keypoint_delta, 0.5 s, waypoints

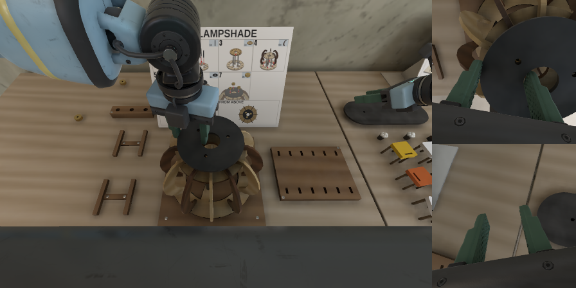R 434 387 415, -30 73 62, 90 0 44, 38. L -55 330 238, -1 100 -1, 97 1 -24, 52. Base. Head 0 57. Camera 532, 0 84 54, 100 0 0

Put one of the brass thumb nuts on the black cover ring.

R500500500 L500513500490501503509501498 B500500500
